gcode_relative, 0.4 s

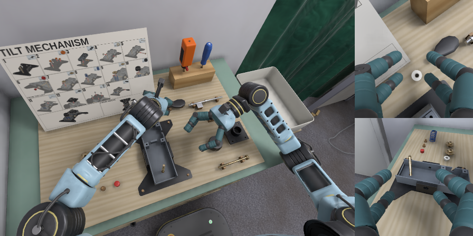R 430 -5 149, -23 87 -43, 97 26 0, 59, tips 19 -38 131, 19 37 131, -19 38 131, -19 -38 131. L 623 60 99, 58 -34 -74, -60 -80 -11, 33, tips 19 25 131, 19 -24 131, -19 -25 131, -19 24 131. Base. Camera 253 182 692, 42 -25 -87, -33 -94 11

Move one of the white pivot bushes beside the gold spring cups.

T1 G91 G1 X0.0 Y0.0 Z0.0 A0.0 B0.0 C0.0 S59.6
T2 G91 G1 X3.0 Y-1.4 Z-21.6 A-2.8 B0.4 C2.4 S32.7
